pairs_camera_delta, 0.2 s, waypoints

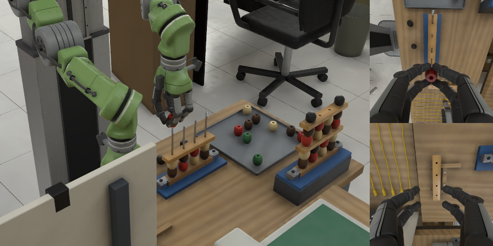R -137 171 1317, -3 83 56, 74 -36 57, 45, tips 18 -30 147, 18 31 146, -18 31 146, -18 -31 146. L -31 -12 1439, -3 82 57, 68 43 -60, 1, tips 18 9 146, 18 -8 146, -18 -8 146, -18 8 146. Base. Camera 1019, 3 -82 -57

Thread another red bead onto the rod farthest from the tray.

R: position x=+0 y=+0 z=+0 grip=+1 index index_x=+0 index_y=+0 index_z=+0 middle middle_x=+0 middle_y=+0 middle_z=+0 ring ring_x=+0 ring_y=+0 ring_z=+0 | L: position x=+0 y=+0 z=+1 grip=-1 thumb thumb_x=+0 thumb_y=-1 thumb_z=+0 index index_x=+0 index_y=+1 index_z=-1 middle middle_x=+0 middle_y=+0 middle_z=+0 ring ring_x=+0 ring_y=+0 ring_z=+0 | base forward=+0 left=+0 turn_left=+0.0
